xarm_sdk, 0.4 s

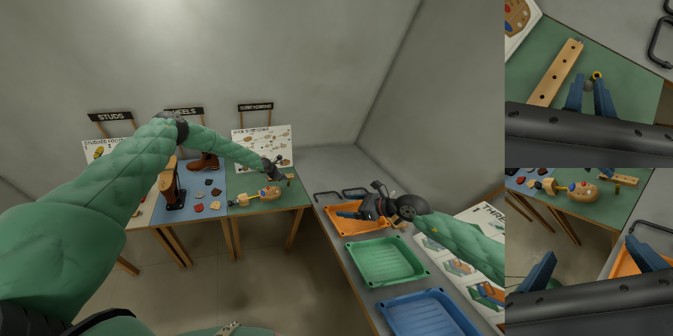R 618 -317 240, 44 63 -64, 82 -57 0, 104. L 920 -83 83, 39 -60 -70, -84 -55 0, 16. Base. Camera 147 4 825, 74 11 -66, 14 -99 -1
right.set_servo_cartesian([618.2, -316.6, 239.8, -180.0, -50.1, 54.9])
right.set_gripper_position(803)
left.set_servo_cartesian([919.7, -82.8, 82.6, 179.6, -45.6, -56.6])
left.set_gripper_position(127)
base.move(0.0, 0.0, 0.0)

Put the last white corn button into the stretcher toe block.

right.set_servo_cartesian([618.0, -314.1, 240.6, -180.1, -50.1, 55.0])
left.set_servo_cartesian([880.4, -54.9, 89.3, 179.4, -45.9, -54.7])
left.set_gripper_position(0)
